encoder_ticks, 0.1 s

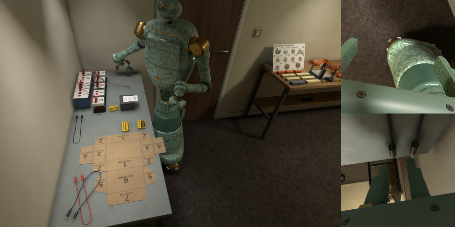R joints -48 27 42 79 95 -133 35, -142 -515 49, -57 42 -71, -58 -81 -1, 25. L joints -14 15 -9 132 55 -127 63, 283 236 122, 19 0 -98, 0 -100 1, 110. Torso joints 479. Base. Camera 1256 755 1036, -67 -38 -64, -53 84 6
1499,2352,2523,2946,3128,539,2451,25,1890,2223,1941,3548,2673,598,2768,110,479,0,0,2048

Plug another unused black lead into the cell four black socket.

1512,2319,2497,2954,3025,593,2378,25,1890,2222,1940,3548,2672,597,2768,110,478,0,0,2048
